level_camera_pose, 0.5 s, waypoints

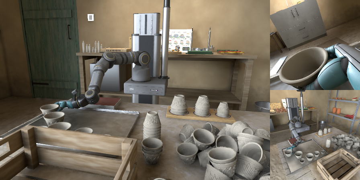R -423 346 883, -62 41 -67, -73 0 68, 63, tips 12 0 106, 18 78 106, 3 74 105. Base. Camera 379, 0 25 97, 100 0 0
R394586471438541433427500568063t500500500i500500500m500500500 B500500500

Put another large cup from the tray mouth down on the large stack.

R416581474466577446415500553048t500509501i500492500m500493499
